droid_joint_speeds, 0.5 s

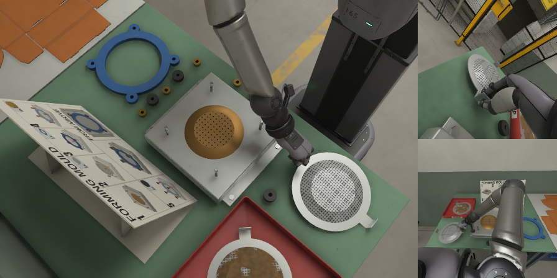R joints 110 17 38 110 -1 -5 -89, 380 73 43, 0 7 -100, 1 100 7, 0, tips 12 32 104, 20 42 105, 5 42 105, -8 34 51. Torso joints 805. Base. Camera 768 176 991, -27 -29 -92, -68 74 -3

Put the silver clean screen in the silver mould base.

[-0.03, 0.61, 0.26, 0.19, 0.20, -0.27, -0.42, 1.00, 0.000, 0.000, 0.000, 0.000, 0.000, 0.000, 0.000, 0.000, 0.000, 0.000, 0.001, -0.006, -0.003, 0.000, 0.000, 0.000]
